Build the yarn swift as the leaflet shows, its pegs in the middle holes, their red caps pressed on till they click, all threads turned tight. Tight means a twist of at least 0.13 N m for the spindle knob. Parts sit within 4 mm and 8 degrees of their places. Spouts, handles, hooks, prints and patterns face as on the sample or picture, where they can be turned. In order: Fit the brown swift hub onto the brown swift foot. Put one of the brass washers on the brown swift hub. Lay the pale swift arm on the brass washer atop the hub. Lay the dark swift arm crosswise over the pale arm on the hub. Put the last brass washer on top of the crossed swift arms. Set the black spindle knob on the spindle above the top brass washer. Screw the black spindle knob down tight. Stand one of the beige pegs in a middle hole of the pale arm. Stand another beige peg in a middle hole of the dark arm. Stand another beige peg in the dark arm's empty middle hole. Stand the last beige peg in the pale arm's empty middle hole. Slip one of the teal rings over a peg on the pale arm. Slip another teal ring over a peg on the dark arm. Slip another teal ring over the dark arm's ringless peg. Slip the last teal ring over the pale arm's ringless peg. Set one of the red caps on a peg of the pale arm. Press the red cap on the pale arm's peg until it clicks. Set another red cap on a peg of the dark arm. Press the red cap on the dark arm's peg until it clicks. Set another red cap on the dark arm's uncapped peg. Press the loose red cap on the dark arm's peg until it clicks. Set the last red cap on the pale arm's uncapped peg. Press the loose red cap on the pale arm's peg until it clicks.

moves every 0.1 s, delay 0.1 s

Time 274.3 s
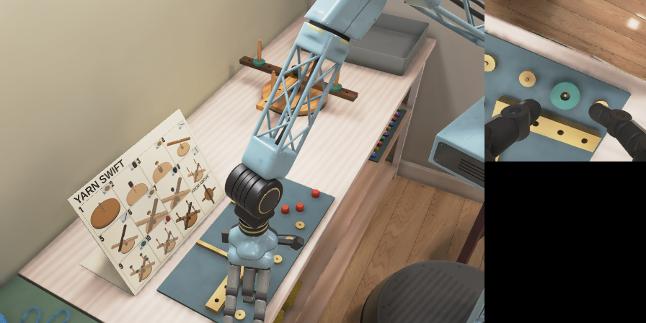C541 R508734422500600500483501402054t500460676i530623659m500538678r470624657e564575467

R500500500
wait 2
R501505500
R501511500
R500518500
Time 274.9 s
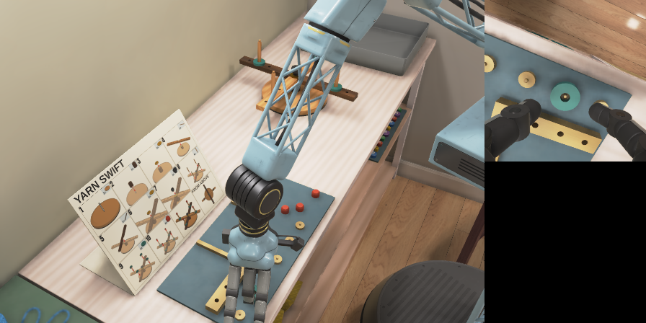C541 R508736422500600500483500402054t500460676i530623659m500538678r470624657e564575467

R500521500t500501500i500502498m500498500
R500518500t500505500m500495500
R500513500t500508500m500492500
R500506500t500511500m500490500
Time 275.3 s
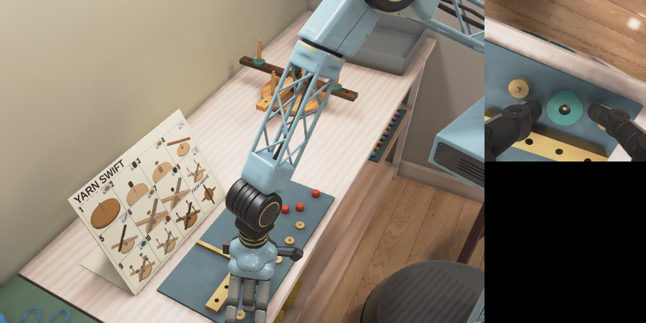C541 R508744422500600500483500402050t500462676i530622659m500535678r470624657e561581465

Rt500501500m500498500
R500501501t500504499i500501499m500492498r500498501
R500501501t500508498i500497503m500485496r500495505
Rt500511497i500493506m500482495r500492506
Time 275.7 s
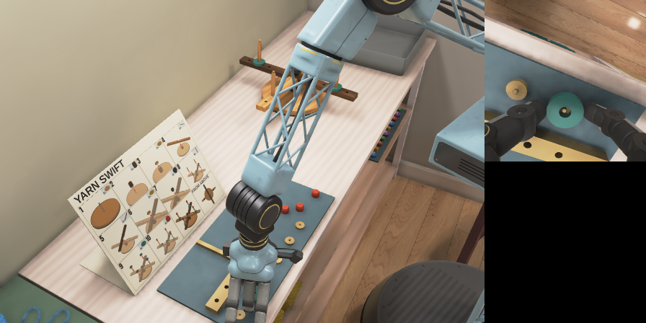C541 R508745422500600500483500402039t500467675i530621660m500530678r470623659e560582465

Ri500491507m500484495r500492506
Rt500512497i500491506m500484495r500492506
Ri500493505r500492505
R500499500i500494504r500492505
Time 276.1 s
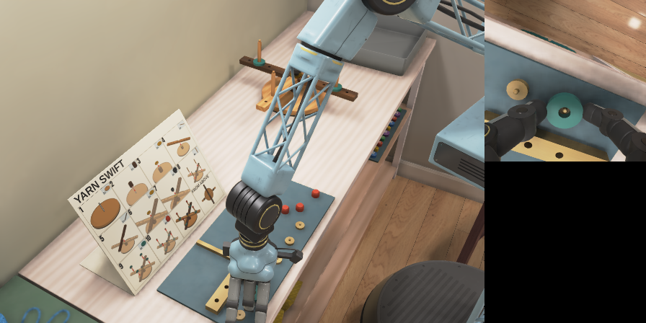C541 R508745422500600501483501402037t500468675i530611668m500528677r470614666e560582465

R500494500i500492505r500492505
R500485501i500494503r500492505
R501472507i500496502r500492505
R502463516i500496502r500492504
